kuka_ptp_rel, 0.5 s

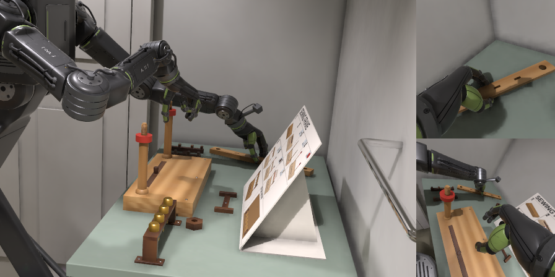R joints 62 26 -69 110 55 -67 39, 438 46 209, -11 17 -98, 74 67 3, 60, tips 15 10 124, 24 85 126, 7 84 125, -10 40 66, -22 39 60. L joints 44 19 -30 46 -2 -57 91, 674 353 23, 32 -15 -93, -42 -91 0, 31, tips 15 -26 123, 23 -71 125, 6 -71 124, -10 -43 56, -22 -42 51. Torso joints 461. Base. Camera 694 -1436 547, -11 96 -25, 99 13 7

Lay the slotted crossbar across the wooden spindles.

R: PTP_REL {A1 0.19, A2 10.09, A3 -1.06, A4 -2.63, A5 7.87, A6 5.71, A7 -17.34}
R: GRIP(59.7)
L: PTP_REL {A1 -3.40, A2 5.40, A3 0.93, A4 23.34, A5 5.01, A6 -17.46, A7 -3.61}
L: GRIP(16.3)
